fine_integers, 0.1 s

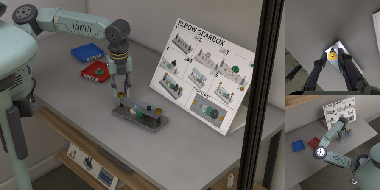R 587 -144 83, 0 0 -100, 77 -64 0, 31. Base. Camera -470 -1032 981, 67 50 -55, 59 -81 -2
58660,-14368,8338,28468,13265,61,3108,0,0,0

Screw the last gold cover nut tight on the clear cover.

58649,-14385,8363,25032,18976,60,3053,-19,-7,0
